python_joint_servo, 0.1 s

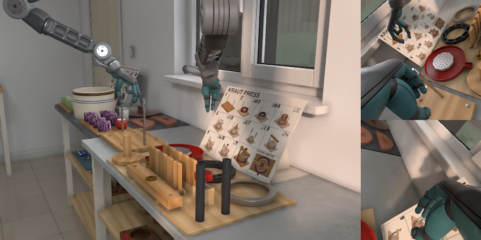R joints -41 20 -20 117 -18 -38 30, 247 -168 192, 0 -1 -100, 99 16 0, 26, tips 15 26 124, 24 67 125, 6 67 125, -10 40 66. L joints -31 55 -41 123 26 -30 -21, 144 153 208, 0 3 -100, -34 94 3, 26, tips 15 -26 124, 24 -67 125, 6 -67 125, -10 -40 66. Torso joints 760. Base. Camera -1064 -698 466, 87 44 -22, 45 -89 0
right.servo_j([-0.722, 0.347, -0.352, 2.050, -0.316, -0.671, 0.519])
right.gripper.move(0.026)
right.move_thumb(0.015, 0.026, 0.124)
right.move_index(0.024, 0.067, 0.125)
right.move_middle(0.006, 0.067, 0.125)
right.move_ring(-0.010, 0.040, 0.066)
left.servo_j([-0.537, 0.963, -0.714, 2.149, 0.446, -0.516, -0.368])
left.gripper.move(0.026)
left.move_thumb(0.015, -0.026, 0.124)
left.move_index(0.024, -0.067, 0.125)
left.move_middle(0.006, -0.067, 0.125)
left.move_ring(-0.010, -0.040, 0.066)
torso.move(0.760)
base.move(0.000, 0.000, 0.000)

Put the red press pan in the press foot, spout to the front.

right.servo_j([-0.678, 0.481, -0.410, 2.026, -0.211, -0.624, 0.443])
right.move_ring(-0.010, 0.040, 0.067)
left.servo_j([-0.633, 0.808, -0.712, 2.168, 0.226, -0.632, -0.314])
left.move_index(0.024, -0.067, 0.126)
left.move_middle(0.006, -0.066, 0.125)
